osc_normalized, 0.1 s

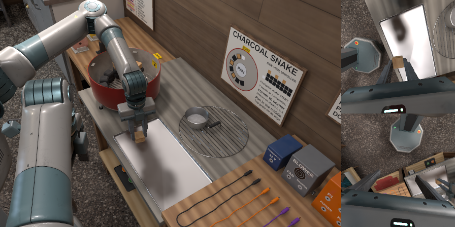R 380 -80 442, 0 0 -100, 0 100 0, 128. L 486 292 186, 1 -1 -100, 93 35 0, 37. Base. Camera 579 -453 1034, 3 72 -70, 100 -1 3

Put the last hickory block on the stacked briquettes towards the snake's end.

[0.003, 0.003, -0.001, 0.000, 0.000, 0.000, -1.00, -0.064, 0.131, 0.045, 0.002, 0.002, -0.035, 0.56, 0.004, 0.003, -0.001]
